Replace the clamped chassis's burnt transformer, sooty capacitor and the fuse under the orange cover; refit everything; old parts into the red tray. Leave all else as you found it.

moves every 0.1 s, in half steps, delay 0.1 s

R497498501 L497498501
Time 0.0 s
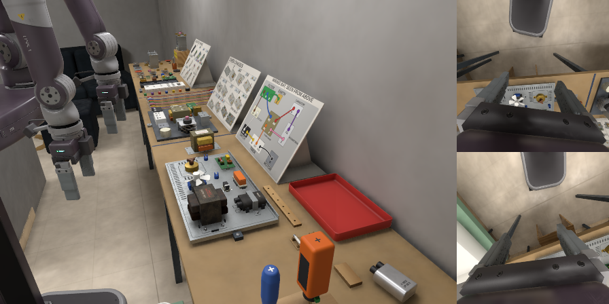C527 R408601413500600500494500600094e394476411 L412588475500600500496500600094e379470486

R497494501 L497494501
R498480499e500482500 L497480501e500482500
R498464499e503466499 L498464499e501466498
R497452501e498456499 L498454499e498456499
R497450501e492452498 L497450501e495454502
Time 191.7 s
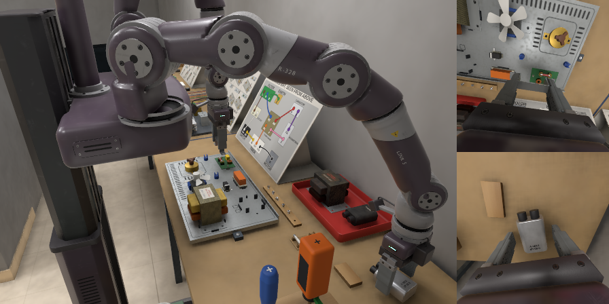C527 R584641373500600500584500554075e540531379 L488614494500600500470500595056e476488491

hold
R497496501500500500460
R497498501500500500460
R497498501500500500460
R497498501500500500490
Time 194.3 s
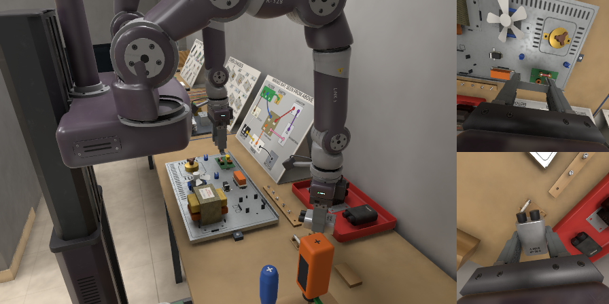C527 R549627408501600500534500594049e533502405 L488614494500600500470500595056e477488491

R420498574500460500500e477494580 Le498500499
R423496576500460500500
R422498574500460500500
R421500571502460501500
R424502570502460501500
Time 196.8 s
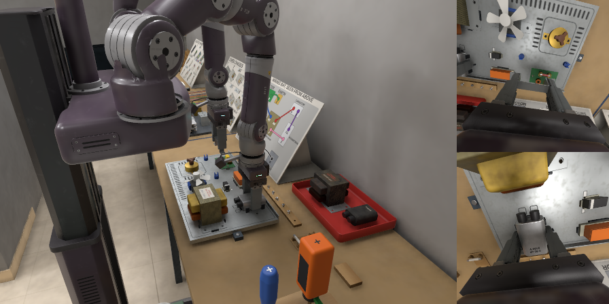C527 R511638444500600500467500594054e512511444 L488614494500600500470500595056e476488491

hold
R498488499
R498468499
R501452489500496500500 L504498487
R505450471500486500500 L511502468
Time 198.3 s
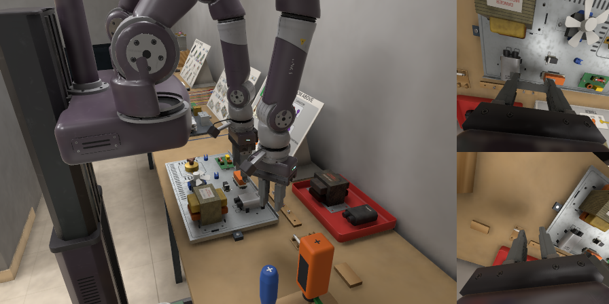C527 R521613404500600502414499551019e525486404 L506619454500600501469499595056e488494460

R516468426497460501500 L523526449
R513474442498468499500 L512532470
R508482464498480499500 L504526487
R502490486
R499494497498498499500
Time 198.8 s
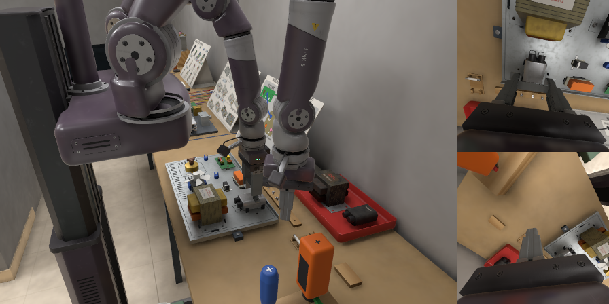C527 R526606386500600501402499520000e523479386 L511626441500600500470500595056e490503453

hold
hold
hold
hold
L496500503
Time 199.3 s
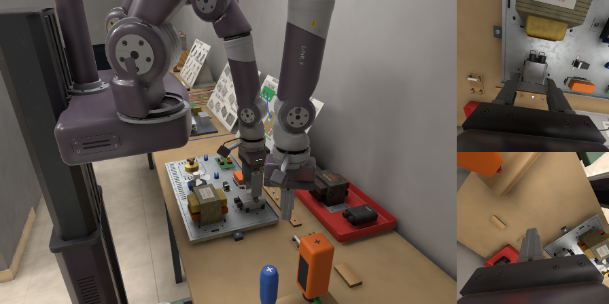C527 R526605385500600501402500520000e522478385 L511626441500600500470500595056e490503453

hold
hold
hold
L499504502
L500512504500498500500
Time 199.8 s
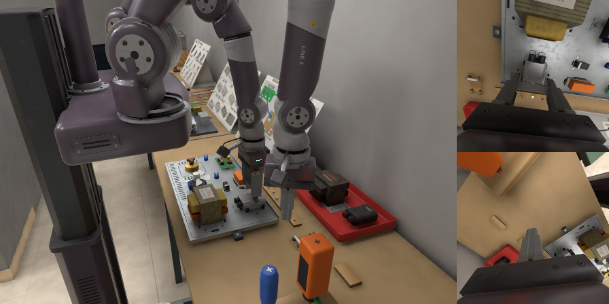C527 R526605385500600501402500520000e522478385 L511626442500600500470500595056e490503453

L498524504
L497534501
L497532501
L499522502
L499518502
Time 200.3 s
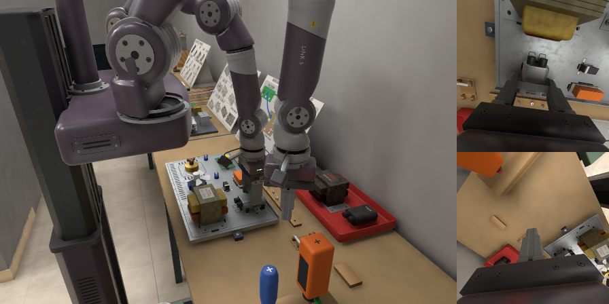C527 R526605385500600501402500520000e522478385 L511634442500600500469500595056e491510452

L497514501
L497508501
hold
hold
L497500501498500499517
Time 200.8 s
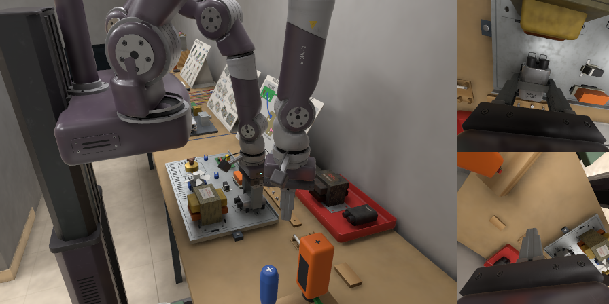C527 R526605385500600501402500520000e522478385 L512637442500600500469500595056e492513452

hold
hold
hold
L497486501
L497464501
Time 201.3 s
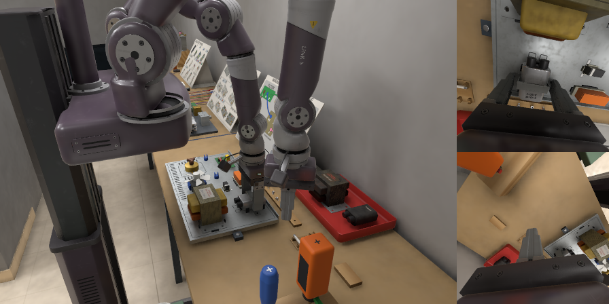C527 R526605385500600501402500520000e522478385 L511636442500600500469500595073e492513452

L497456501500502500500
L496462505500504500500
R495502515500498500500 L495474511498514499500
R490510539504492502500 L492486521495530497500
R484518566508486502500 L491494531491546496500
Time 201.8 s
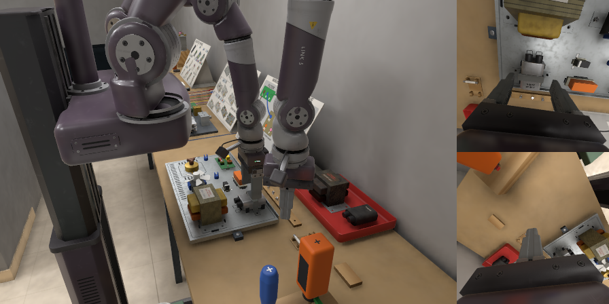C527 R525606388500600501402499518000e522479386 L511627444501600498477502597073e490504454

R477524589510484503500 L488498543487558494500
R473526602513480502500 L485500549486568491466
R471526606513478502500 L484498548488572488500e446514561
R471528606514480502500 L482498547489572486500e456510554
R472528604515480501500 L482500547490570484500e474506550
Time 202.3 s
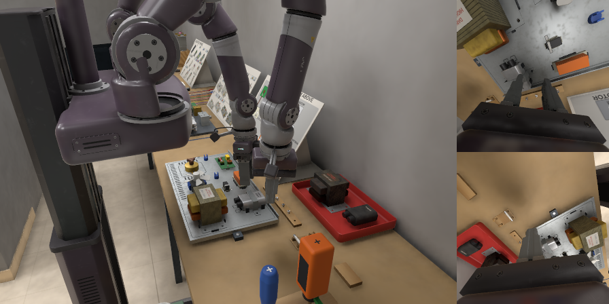C527 R520613413496599509400496500000e527486407 L508627455504599485536512593039e480506469

R475528603515480501500 L485500546491570482500
R475528603515480501500 L485498544491570478500
R474530605518478500500 L485500544491568478500
R474528605518480500500 L486502542494560480500
R474530601516482499500 L487510531495548482500
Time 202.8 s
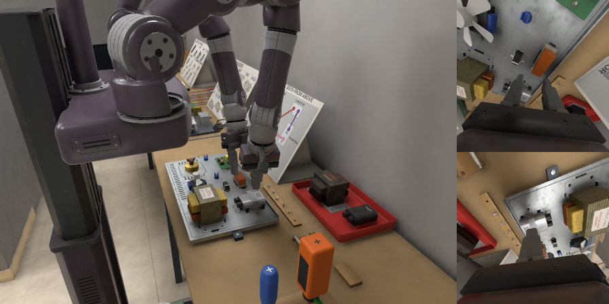C527 R513621442492597521402497480000e523495431 L505627468509595471586508551039e476506482

R474534594513482500500 L492518521498534486500
R482538574512486499500 L495516511500518491500
R489542541509492500500 L496506503
R495532520
R497514505503498499500 L499500497
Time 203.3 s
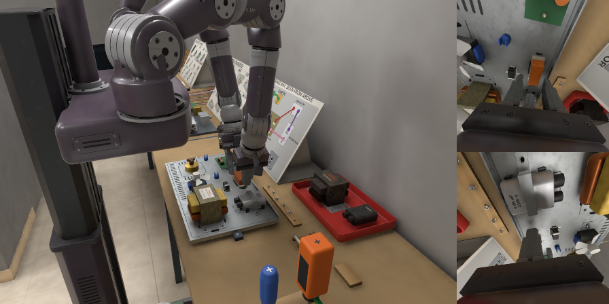C527 R508632462489595529405499468000e515507445 L504630473511594467595500531039e476510488

hold
L498498499
L498498499500502500500
hold
hold
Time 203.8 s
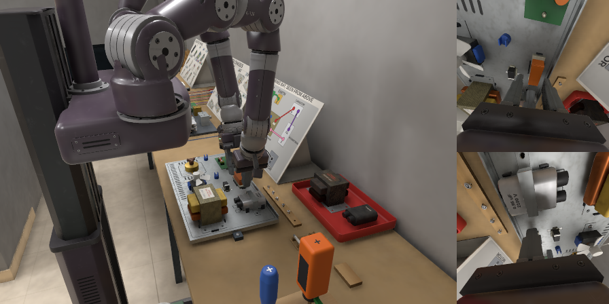C527 R508633462490595529405500468000e515509446 L504630473510594467595500530039e477510488

hold
hold
R499500497 L499498497
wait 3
R497508505 L502506501
R495518511 L503514504500498500500
R495522511 L503518504e513516504
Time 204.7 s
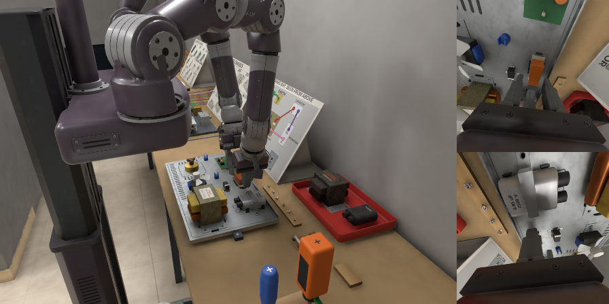C527 R508634462490595529405499468000e515510446 L504631473510594467595500530039e477511489

R497522505 L500520500
R499518502 L498518499
R498514499 L498512499e510510503
hold
hold
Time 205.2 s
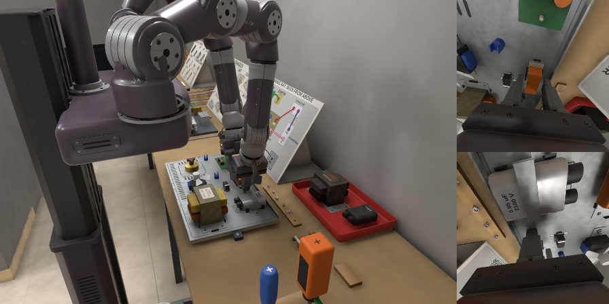C527 R507639464490595529405500468000e514515448 L504636473510594467595501531039e480515489

L500500500
L500500500500500500461
R496508498
hold
hold
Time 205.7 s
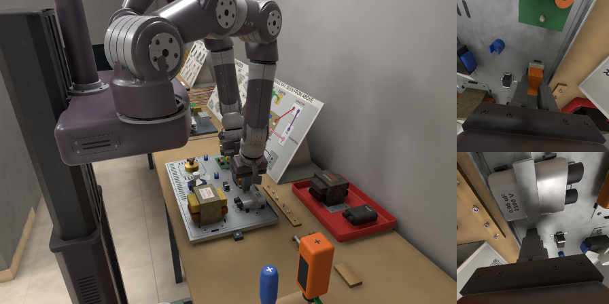C527 R507639464490595530405500468000e514515447 L504637473510594467595501531022e480515490

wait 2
L501494498
L501488498
L498484499
L498484499e504486500
L498482499
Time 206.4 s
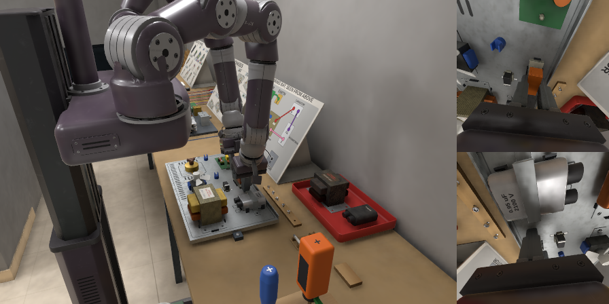C527 R507639464490595530405500468000e514515448 L504635473510594467595500531022e480514489

L500484500
L500482500
L500478500
L498486499
hold
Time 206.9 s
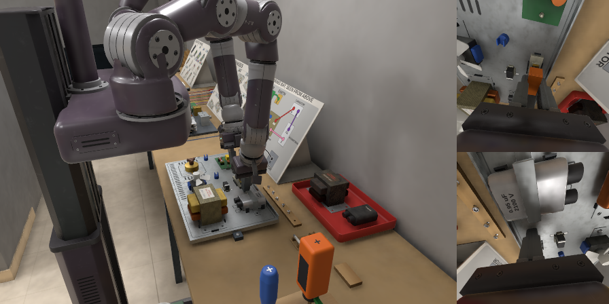C527 R507639464490595530405500468000e514515448 L504630473510594467595500531022e480509490

hold
hold
hold
Re493510492
hold
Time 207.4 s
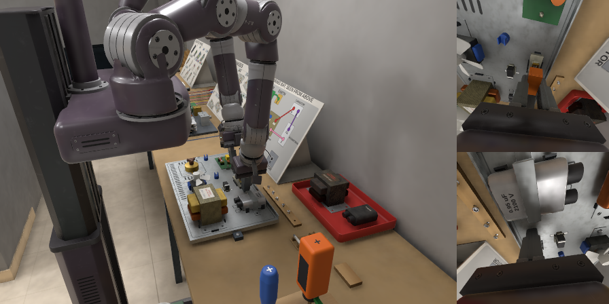C527 R507639464490595530405500468000e514515448 L504629474510594467595501531022e480508490

hold
R499500493497502501500e484500477 L493482519
R501490485497508501500 L482470542
R501480480491526500500 L466472566
R500474482484546501500 L456482581
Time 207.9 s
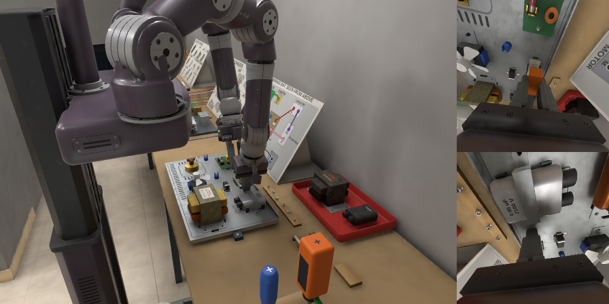C527 R508638462491595528404499473000e511514443 L502625480511594467595500531022e478505493

R500468482479564501500 L451492592
R501464479475578501500 L449498591
R501466479475584501500 L455500574e481498562
R498472481474584503500 L467500555
R494482490466580510500e474490508 L482500529e496500522
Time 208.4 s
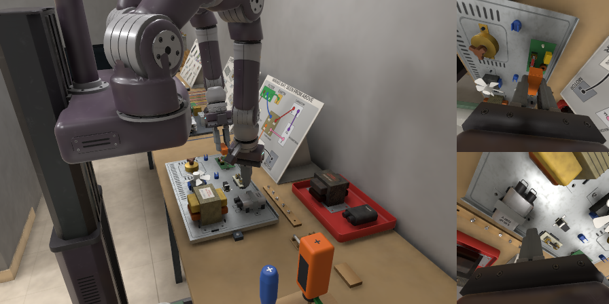C527 R508629457503600509409499541000e504504446 L490624503511594466595500531022e471502511

R492490498461578517500 L492500507
R490492502459576516500
R492494503455572511500
R492496503453568506500
R492494503452566499500
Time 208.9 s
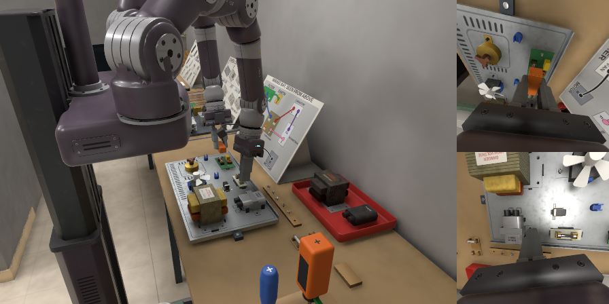C527 R506627458485595474458518589000e501506450 L489624506510594467595501531022e470502514

R492494507459568493500
R492496512473572487500
R493502519502574481500
R494506526528574478500
R494504530542574482500
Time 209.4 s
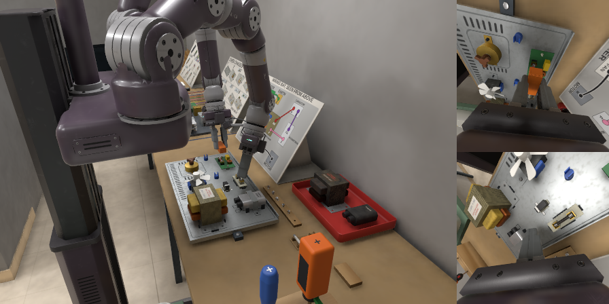C527 R504626462472592472525535590000e503513453 L489624506510594467595501531022e470502514

R498500532544572488521 L499498497
R500498531543572494500
R502498528544572501500
R501498525544568506500
R499498524543562512500
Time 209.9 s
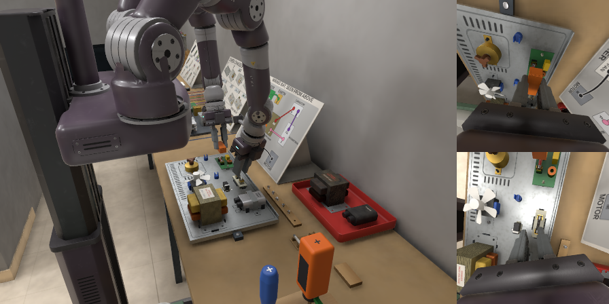C527 R503627471476593528581503558021e504507440 L489624506510594467595501531022e470502514

R498508523534544512500
R499520521523526507500
R497518512512512503500
hold
hold
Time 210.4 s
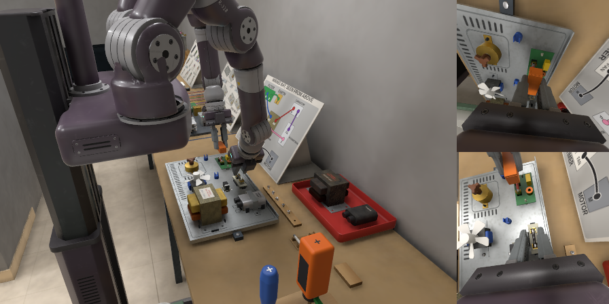C527 R503630477481582554595501532021e499517430 L489624506510594467595501531022e470502514

hold
hold
R498504499
R497510501
R498512499
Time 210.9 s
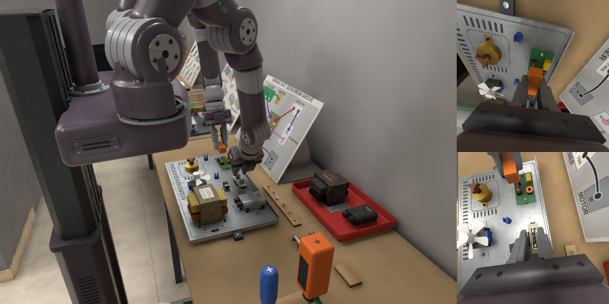C527 R503631477481582554595500533021e499517429 L489624506510594467595501531022e470502514

R497514496
R499512497
R499510497
R499506497
hold
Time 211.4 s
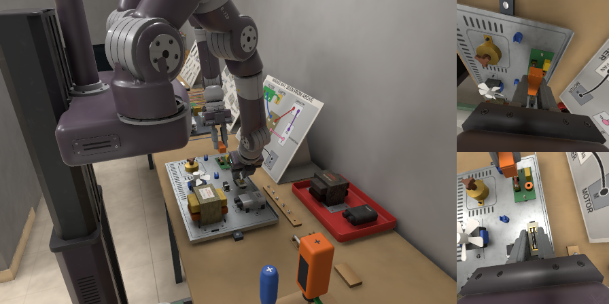C527 R503634477481582554595500533021e499521430 L489624506510594467595501531022e470502514

hold
R498498499500500500479
hold
R499498497
hold
hold
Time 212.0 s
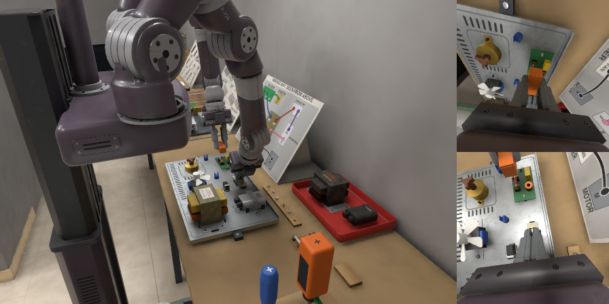C527 R503634477481582554595500533005e499521430 L489624506510594467595501531022e470502514

hold
R499492497
R499484497
R499468497
R503456495
R530464475
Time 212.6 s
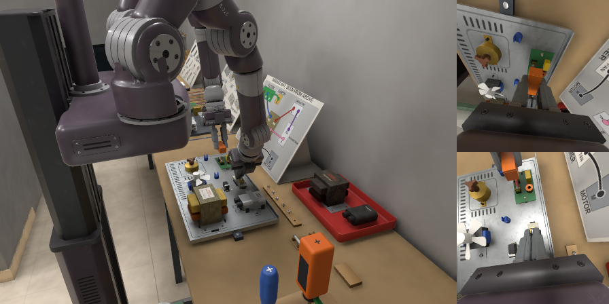C527 R503631477482582554595500532005e499518429 L489624506510594467595501531022e470502514

R558480453
R576494439
R581500433
R584500432
R581498433
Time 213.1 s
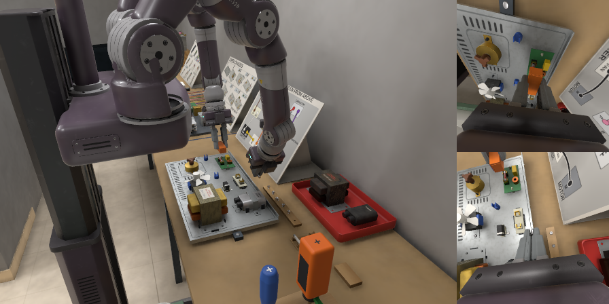C527 R519626465481582554594500533005e510513421 L489624506510594467595501531022e470502514

R581500433
R583500434
R583500434
R583500434
R581500433
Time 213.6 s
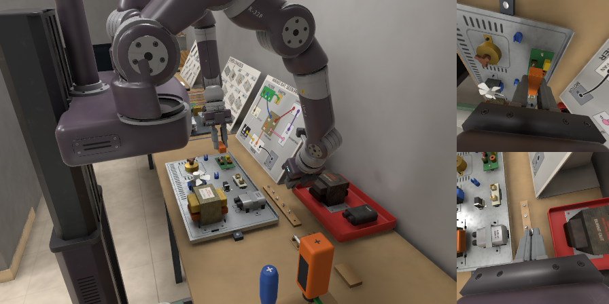C527 R542626447481582554595500533005e524516407 L489624506510594467595500531022e470502514

R581502433500502500500
R577510437
R569520444
R547532463
R523538480
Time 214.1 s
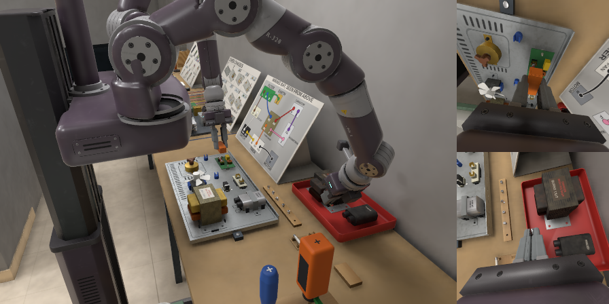C527 R563628430481582554595501532005e533525395 L489624506510594467595500531022e470502514

R506524492
R499508497
R498500499
hold
R498500499
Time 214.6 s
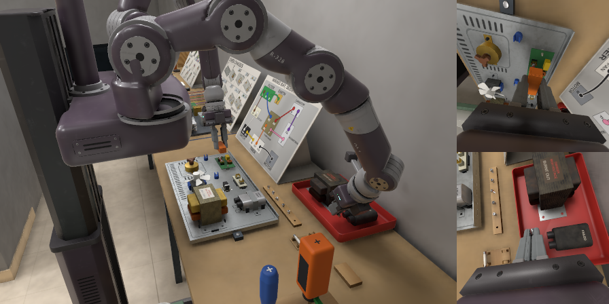C527 R567634428482582554595500532005e534532393 L489624506510594467595501531022e470502514

R500512500
R502524501
R502528501
R502528501
R500522500
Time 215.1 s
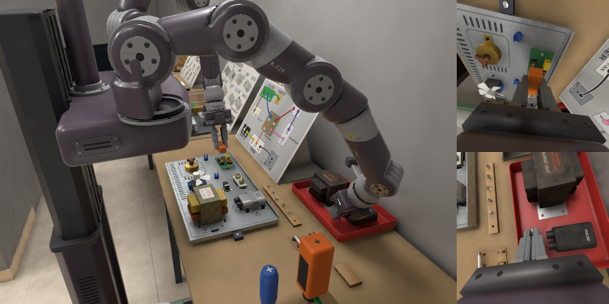C527 R567638428481582554595501532005e534538394 L489624506510594467595501531022e470502514

R497514501501500498513
hold
hold
hold
R498494499
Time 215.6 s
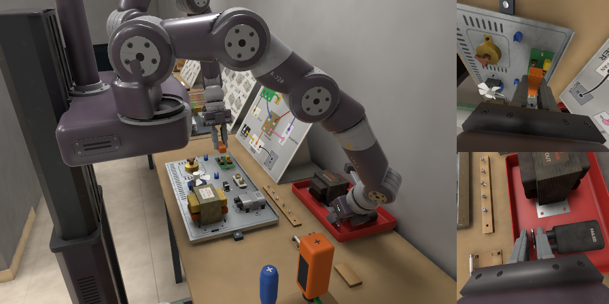C527 R567642428481582554595500532018e533542394 L489624506510594467595501531022e470502514

R498476499e506470501
R496456498e511448501 Le500500500
R490442493
R476442486
R452460470
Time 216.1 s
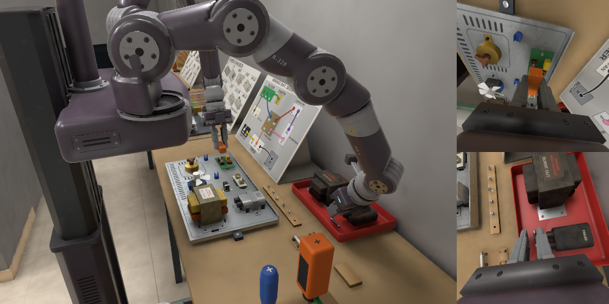C527 R567634427482582554595500532018e535531393 L489624506510594467595501531022e470502514

R429480454
R419494447
R417500447499498502507
R425510453
R435522460
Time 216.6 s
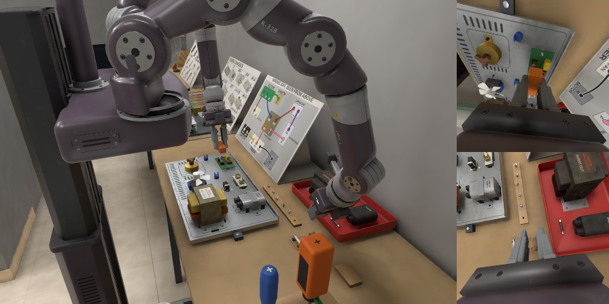C527 R549629416482582554595499532025e531518385 L489624506510594467595501531022e470502514

R457532475
R477534487
R491522496
hold
hold
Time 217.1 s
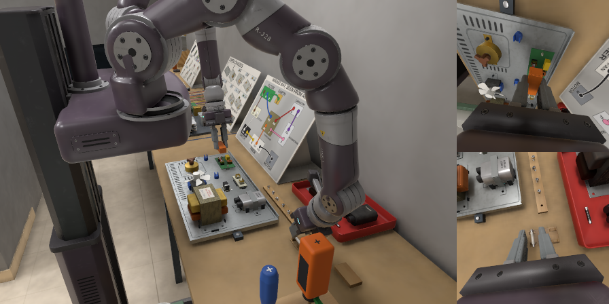C527 R539636410481582554595500532025e529523381 L489624506510594467595501531022e470502514

hold
hold
R492506498500504500500
R487514498500506500493
R491514500
R496512500
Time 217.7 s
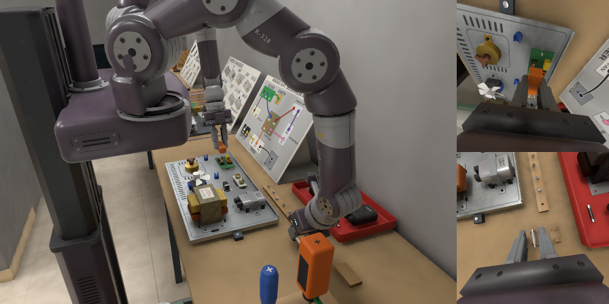C527 R538638409482582554595500530019e528524380 L489624506510594467595501531022e470502514

R498512499
R498512499
hold
hold
R497500501500500500481
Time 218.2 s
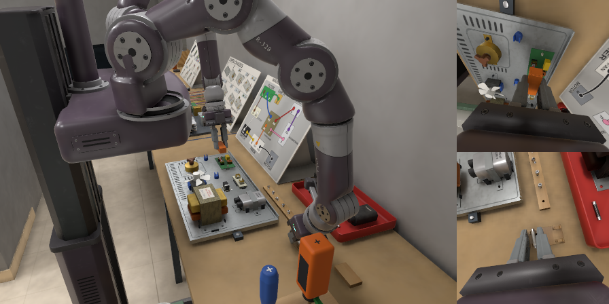C527 R538641409483582554595500530018e528528380 L489624506510594467595501531022e470502514

R497500501
hold
hold
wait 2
R498492499
R498482499
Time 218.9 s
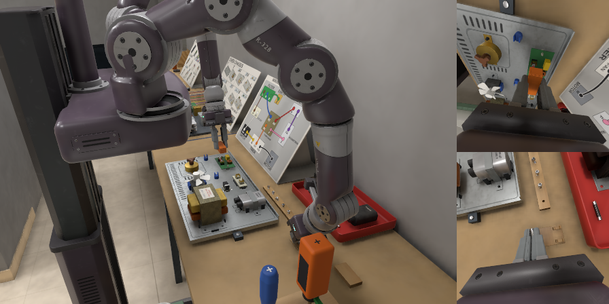C527 R538641410482582554595501530005e528528380 L489624506510594467595501531022e470502514

R498466499
R499446502
R496424505
R492410512
R478424541
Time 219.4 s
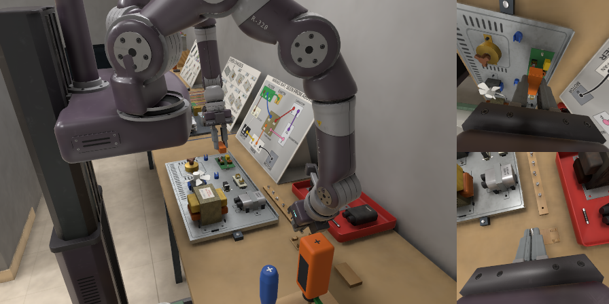C527 R538629410483582554596500530005e527516381 L489624506510594467595501531022e470502514

R461448572502498501500
R452472590
R447490596
R447498596502498501500
R448498595
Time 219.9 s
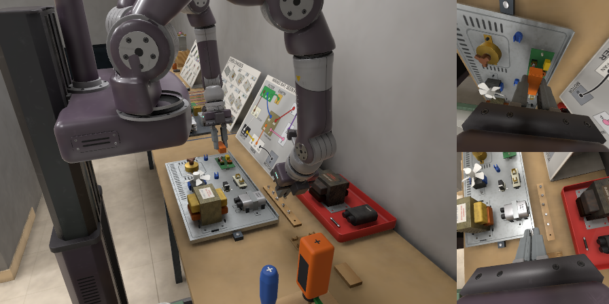C527 R528617429483583554595500530005e522503395 L489624506510594467595501531022e470502514

R447496596
R449496597
R449498597503498499500
R449498596
R449502593
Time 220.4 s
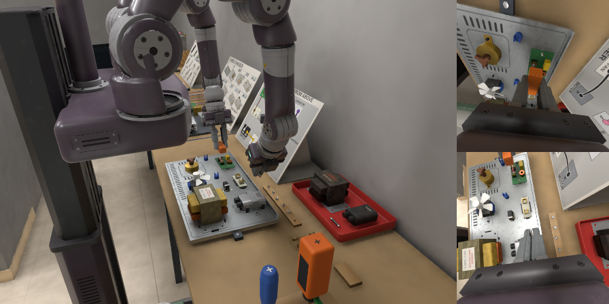C527 R514617456482583553595500532005e511502417 L489624506510594467595501531022e470502514

R454510587
R464526565
R476540541
R485550522
R494550508
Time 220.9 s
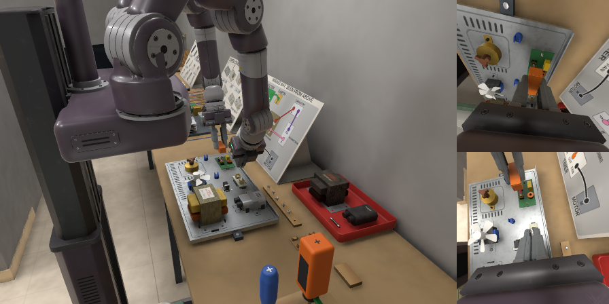C527 R503623476481582554595500532005e502509431 L489624506510594467595501531022e470502514

R497530501
hold
R499500497
R499500497500498500500
hold
